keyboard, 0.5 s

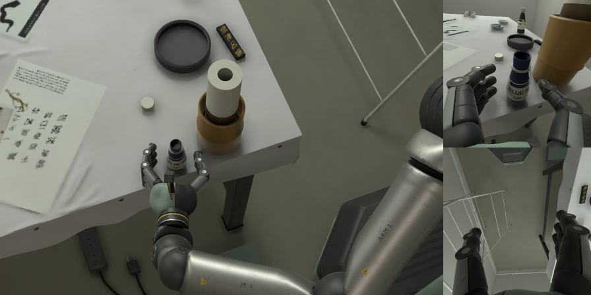R 431 1008 992, 0 100 0, -93 0 -36, 126, tips 0 -75 145, 23 74 147, 0 74 147, -23 74 147. L -33 1298 559, -1 29 96, 100 -1 1, 74, tips 0 47 145, 23 -45 147, 0 -45 147, -23 -45 147. Camera 2094, 4 91 41, 100 -5 0

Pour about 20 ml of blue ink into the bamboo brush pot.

L> r2 s13
